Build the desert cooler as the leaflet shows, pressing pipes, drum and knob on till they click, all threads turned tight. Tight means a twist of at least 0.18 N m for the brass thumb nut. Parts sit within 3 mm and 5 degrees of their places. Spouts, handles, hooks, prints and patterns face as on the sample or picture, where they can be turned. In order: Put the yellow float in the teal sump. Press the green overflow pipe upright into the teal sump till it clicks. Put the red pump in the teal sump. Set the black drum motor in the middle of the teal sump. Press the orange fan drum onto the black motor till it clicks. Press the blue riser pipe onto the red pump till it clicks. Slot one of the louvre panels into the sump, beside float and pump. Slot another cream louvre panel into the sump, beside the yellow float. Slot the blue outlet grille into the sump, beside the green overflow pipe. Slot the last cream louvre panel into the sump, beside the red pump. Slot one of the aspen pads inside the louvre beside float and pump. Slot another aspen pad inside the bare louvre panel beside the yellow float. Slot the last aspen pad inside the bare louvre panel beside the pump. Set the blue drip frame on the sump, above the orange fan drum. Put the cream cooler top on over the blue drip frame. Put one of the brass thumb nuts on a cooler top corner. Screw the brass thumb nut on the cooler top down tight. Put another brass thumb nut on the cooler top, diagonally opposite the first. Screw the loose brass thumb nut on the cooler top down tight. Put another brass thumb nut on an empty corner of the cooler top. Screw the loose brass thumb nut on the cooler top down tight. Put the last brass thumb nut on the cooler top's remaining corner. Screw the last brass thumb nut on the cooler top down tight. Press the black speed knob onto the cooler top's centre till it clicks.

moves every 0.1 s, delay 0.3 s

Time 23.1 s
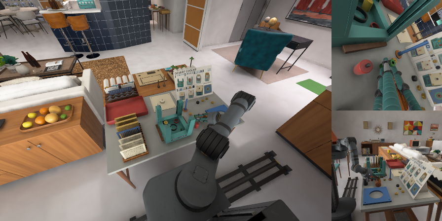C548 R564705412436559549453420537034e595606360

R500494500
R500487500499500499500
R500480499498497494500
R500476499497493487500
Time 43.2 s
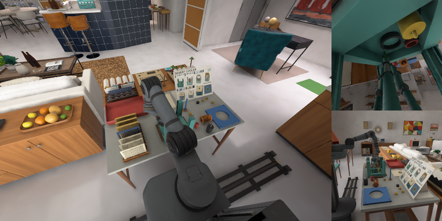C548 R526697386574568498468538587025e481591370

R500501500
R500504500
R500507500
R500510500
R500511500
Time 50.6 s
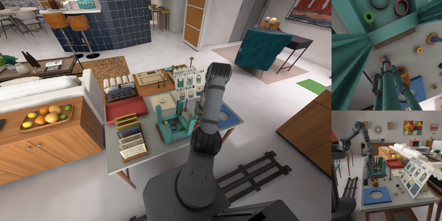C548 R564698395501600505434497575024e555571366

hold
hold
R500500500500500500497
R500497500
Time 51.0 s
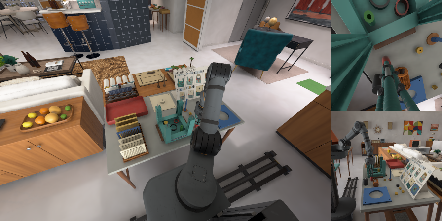C548 R564698395502600505434497575007e555571366

R500492500
R497482501500502500500
R491472503500505500500
R479470506499512500500
R467475510499519500500
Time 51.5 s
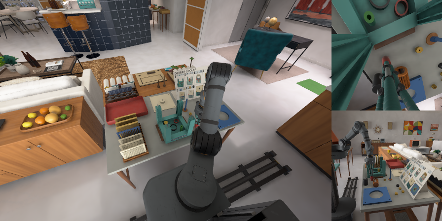C548 R563695394502600505435497576006e554568364

R458481513499525500500
R454487514500527500500
R454489514500528500500
R454490514500528500500
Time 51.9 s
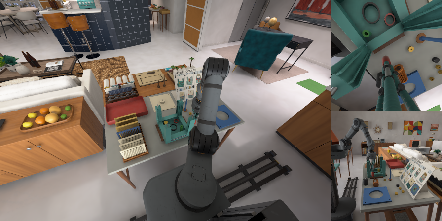C548 R553683398503600504453498588006e542562361

R456496514500527500500
R459506512500524500500
R470516509500518500500
R486524505500509500500
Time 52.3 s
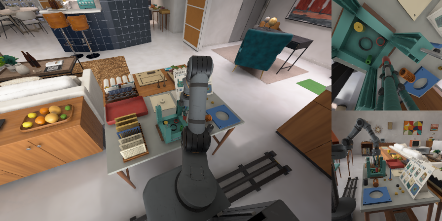C548 R532679404504600502493498600006e527562363

R498523502
R501516500
R501508499
hold
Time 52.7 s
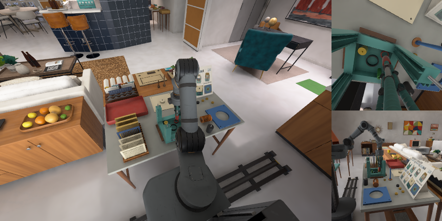C548 R522687407505600501515499599006e520569368

hold
hold
hold
hold
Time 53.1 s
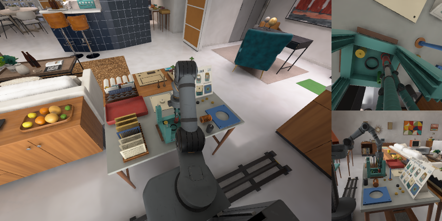C548 R522690407505600501514498599006e520570369

R499502501500500502500
R499504502500500503500
R500506502
R500506500500500501500
R500506499
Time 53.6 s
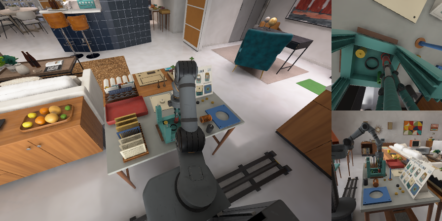C548 R522691408503600501515498599006e522571370

R500505499
R500503500
hold
hold
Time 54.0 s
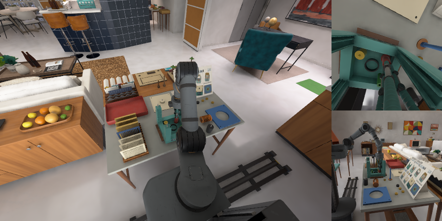C548 R522693408502600501515499599006e522572371

hold
R500502500
R500505500
R500506500
R500505500
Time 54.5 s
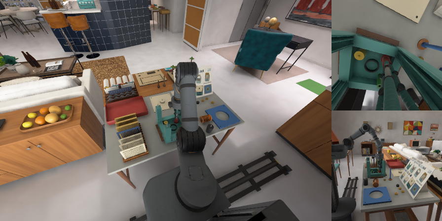C548 R522694408502600501515499599006e522573371

hold
hold
R500502501500500500540
R500502500500500500540
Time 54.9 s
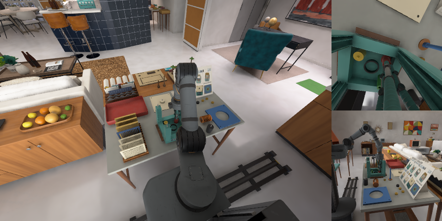C548 R522696408502600501515498599006e522574373

R500501500500500500540
R500500500500500500540
R500495500500500500540
R500488500500500500540
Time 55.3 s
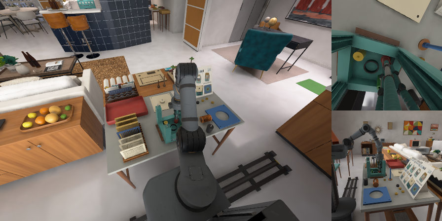C548 R522695408501600501515499599016e522574372

R501472499
R502458499
R504450498
R508447496
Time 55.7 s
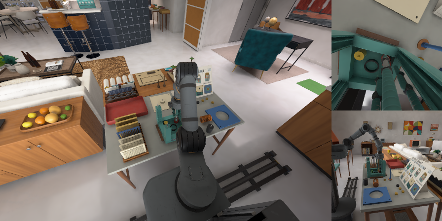C548 R522691407501600501515499599053e522569369

R517449493
R527456490499500501500
R538467487
R546477485
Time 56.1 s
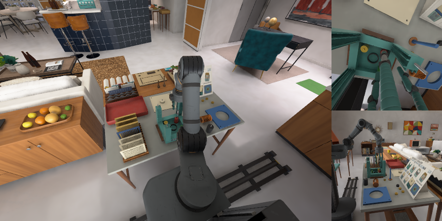C548 R525669407502600502515498599070e526558357

R550486484
R552492483
R553496483
R553500484499500500500
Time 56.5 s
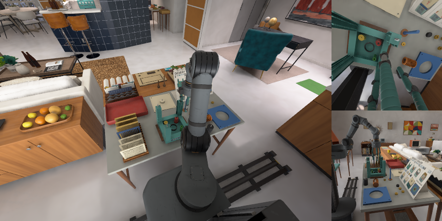C548 R542656401501600502515498599070e537552348

R553505485
R552510485
R548518486
R543527487
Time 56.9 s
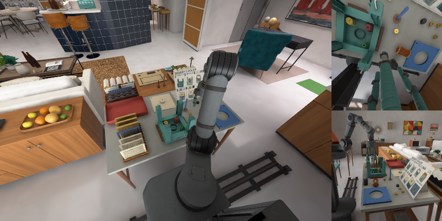C548 R565655393500600501515499599070e550552344

R532538490
R520545494500501500500
R509543498
R503535499500500499500
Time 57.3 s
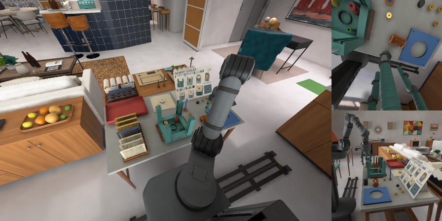C548 R585665387500600500515500599070e563557347

R500524500
R499514501
R499506500
R500502500
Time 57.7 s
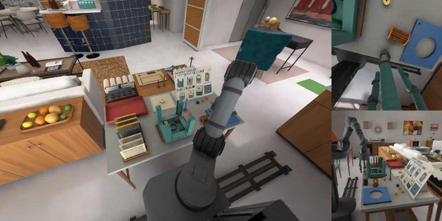C548 R589682386500600499515501599070e569564353

hold
hold
R498507500
R497514499
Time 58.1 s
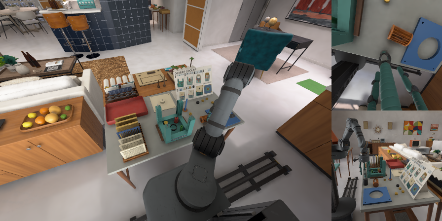C548 R589685386500600500515500599070e569565354

R498521499
R500524500
R500524500
R500521500
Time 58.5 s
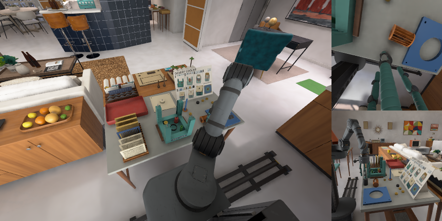C548 R588690386500600500515500599070e571568357

R500517500
R500512500
R500506500
R500502500
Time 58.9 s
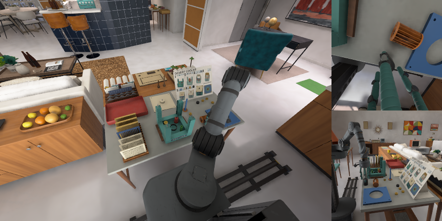C548 R588700386500600500515500599070e573574361

hold
hold
R500500500500500500460
R500500499500500500460
R500500499500500500460
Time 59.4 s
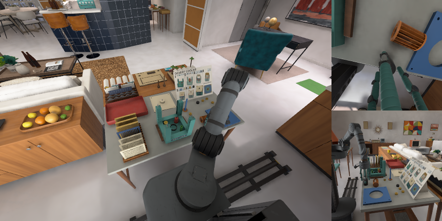C548 R588702386500600500515500599070e573576362

R500500500500500500460
R500500500500500500460
R500500500500500500490
R500500500500500500490
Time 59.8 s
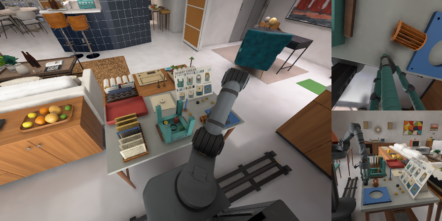C548 R588702386500600500515500599049e573575362

R500500500500500500490
R500496500
R500490500
R500479501
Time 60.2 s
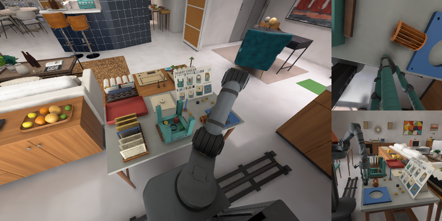C548 R588702386500600500515500599048e573575362

R499466500
R496454501
R491450503
R484451505
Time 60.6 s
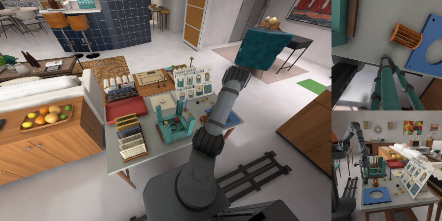C548 R588693386500600500515500599048e571569358

R477454508
R469459510
R462466512
R457474513
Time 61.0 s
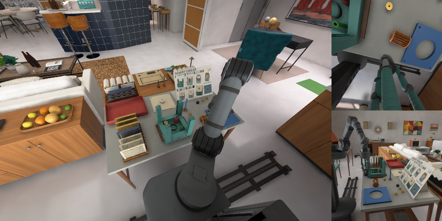C548 R582672388500600500515500599048e561558349

R453480515
R452485515
R451489514500500501500
R450491512
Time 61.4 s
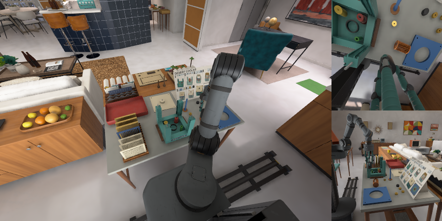C548 R564660393501600500515500599048e548553347

R449491509
R449493501
R450496494
R454505488
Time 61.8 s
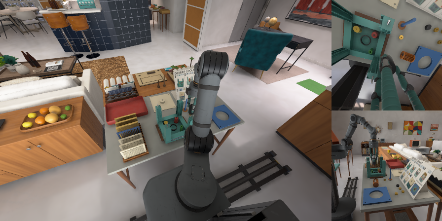C548 R542656399500600500515500599048e535552348

R460519487
R470534488
R481544492
R490548496
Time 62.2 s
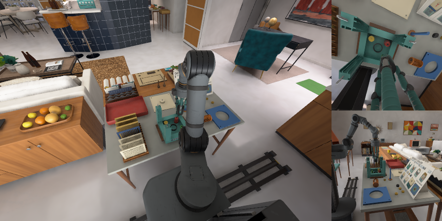C548 R522659395500600501515499599048e524551347

R495548498
R498543498
R500535499
R502526500
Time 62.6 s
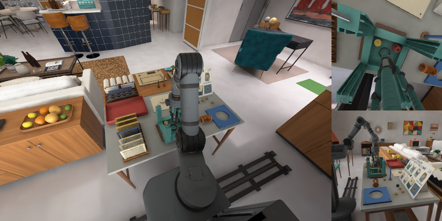C548 R515680392500600500515500599048e519558357

R502516500
R501507500
R500502499
hold
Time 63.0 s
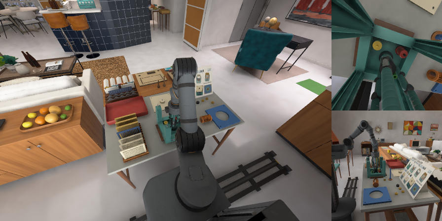C548 R515693392499600500515500599048e518566365

hold
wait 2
R500500500499500499500
R499502500499500498500
R499503500
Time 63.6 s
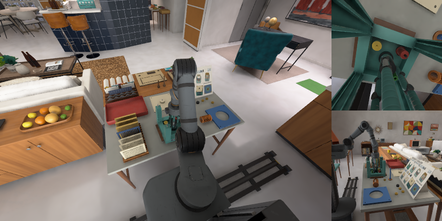C548 R515693392499600500515500599048e518566366

R499504500500500499500
R500505500
R500504500
R500502500
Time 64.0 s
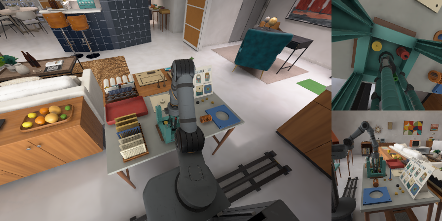C548 R515695392501600499515501599048e517568367

hold
hold
hold
R500501500
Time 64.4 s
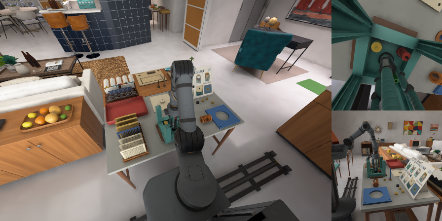C548 R515697392502600499515501599048e516569368

R500504500
R500505500
R500504500
hold
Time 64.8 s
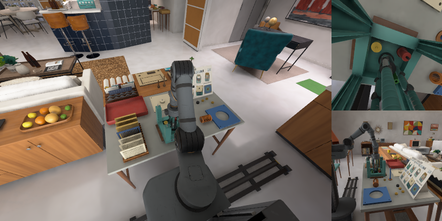C548 R515698392502600499515501599048e516570369

hold
R500501500500500500539
hold
R500500500
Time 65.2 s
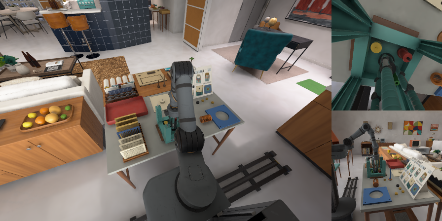C548 R515699393501600499515500599048e516571370

R500497500
R500493499
R500487499
R500478500
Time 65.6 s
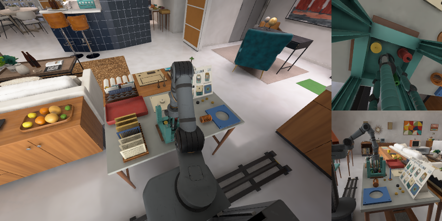C548 R515699392501600499515500599071e516570369

R500468500500500499500
R500459500500500496500
R500453500501500494500
R503450501502501492500
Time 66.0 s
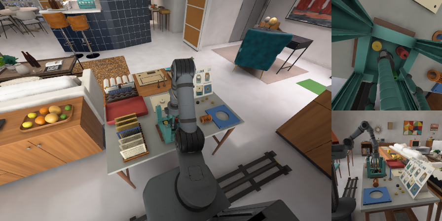C548 R515689392502600500515500599088e517564363

R507448502503501490500
R514449506503501489500
R522453509503502488500
R535468514504502488500e499495490
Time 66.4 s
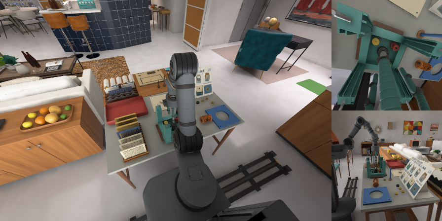C548 R516667393513599503516495599088e514553349

R545484518504501488500
R550500518503501488500
R551513517503501489500
R550522515504501490500
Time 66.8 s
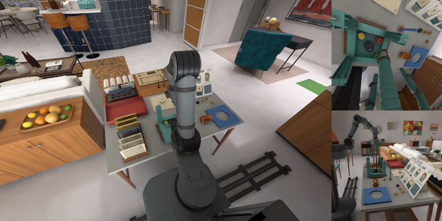C548 R530653399529595509516486598088e515550343

R548527513504501490500
R546530512504501490500
R544532511504501490500
R543533510504501490500
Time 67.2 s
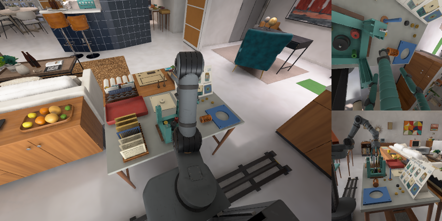C548 R552661405543589512515480597088e520555352

R543533510504501491500
R543532511504500491500
R541531510504500491500
R532529508504500493500
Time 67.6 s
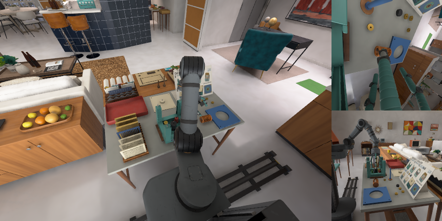C548 R571675409555582515514473595087e527565365

R521526506503500495500
R511520503
R504514501
R500507500
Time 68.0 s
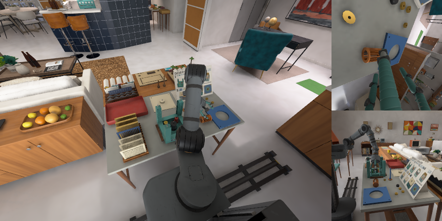C548 R585687413564575519511467594088e533578374

R499503499
hold
hold
hold
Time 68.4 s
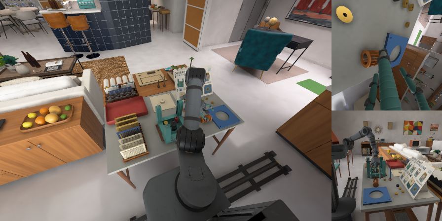C548 R586691413564574519511467594088e534582376

R499504500
R499510500500501500500
R498516500
R498519500500501500500
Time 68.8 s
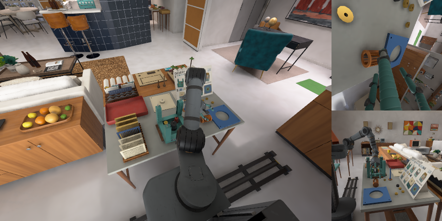C548 R585692413564574519511467594088e534582376

R499519500
R500518500
R500514500
R500509500
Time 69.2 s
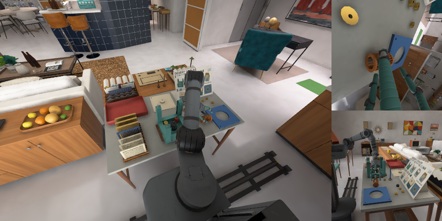C548 R585699413564574518512467594087e534589379

hold
hold
hold
hold
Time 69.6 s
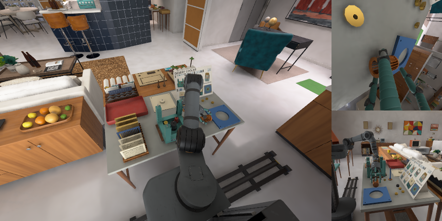C548 R585704413564574518512467594088e534593381

R500500500500500500474
hold
hold
hold
hold
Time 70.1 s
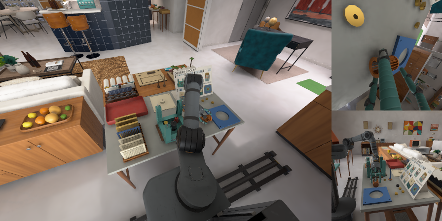C548 R585704413564574518512467594084e534593381

hold
hold
hold
R500497500500500501493
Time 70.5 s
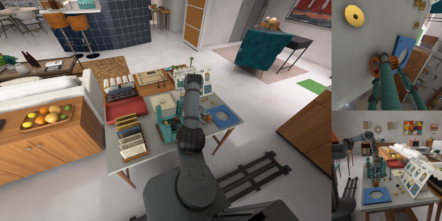C548 R585704413564574518512467594067e534593381

R500490500499500502500
R499481499498500505504
R496474497495500511500
R493469496494500516500
